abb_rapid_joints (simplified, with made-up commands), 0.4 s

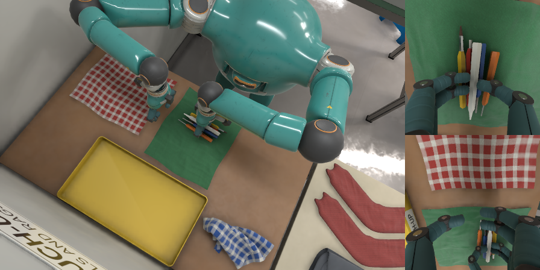R joints 114 80 -60 130 106 -96 -101, 402 -188 872, 1 0 -100, -100 0 -1, 24, tips 0 -21 129, 12 20 131, -12 20 130. L joints 148 36 -99 117 -71 66 103, 358 -44 814, 1 0 -100, 100 -1 1, 9, tips 0 15 129, 12 -11 131, -12 -12 130. Torso joints 312. Base. Camera 670 58 1669, -31 -10 -95, -48 87 7
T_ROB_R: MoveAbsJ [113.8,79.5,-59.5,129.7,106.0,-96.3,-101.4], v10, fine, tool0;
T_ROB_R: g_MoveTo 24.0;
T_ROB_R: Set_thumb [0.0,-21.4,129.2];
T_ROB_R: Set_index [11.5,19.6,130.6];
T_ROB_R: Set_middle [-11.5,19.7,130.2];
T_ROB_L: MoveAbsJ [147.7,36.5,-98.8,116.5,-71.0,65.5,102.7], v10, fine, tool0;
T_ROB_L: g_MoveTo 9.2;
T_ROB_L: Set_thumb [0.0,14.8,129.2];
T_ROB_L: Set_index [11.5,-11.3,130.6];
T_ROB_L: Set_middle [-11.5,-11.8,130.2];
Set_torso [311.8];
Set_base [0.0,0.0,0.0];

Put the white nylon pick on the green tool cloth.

T_ROB_R: g_MoveTo 23.8;
T_ROB_R: Set_index [11.5,19.5,130.4];
T_ROB_R: Set_middle [-11.5,19.9,130.1];
T_ROB_L: g_MoveTo 13.2;
T_ROB_L: Set_thumb [0.0,17.5,129.3];
T_ROB_L: Set_index [11.5,-13.8,130.7];
T_ROB_L: Set_middle [-11.5,-14.5,130.5];
Set_base [0.0,-0.2,0.0];
